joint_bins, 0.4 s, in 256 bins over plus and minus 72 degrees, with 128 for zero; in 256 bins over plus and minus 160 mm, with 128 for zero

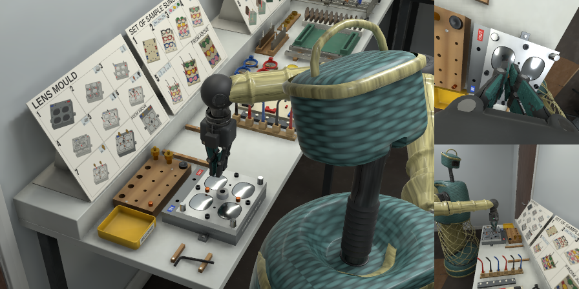R joints 101 41 81 109 -83 -85 119, 716 -112 120, 0 0 -100, -79 -61 0, 5. Torso joints 586. Base. Camera -404 478 1115, 72 -37 -59, -47 -88 -1

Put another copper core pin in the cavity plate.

128 133 125 132 126 131 127 0 128 128 128 128
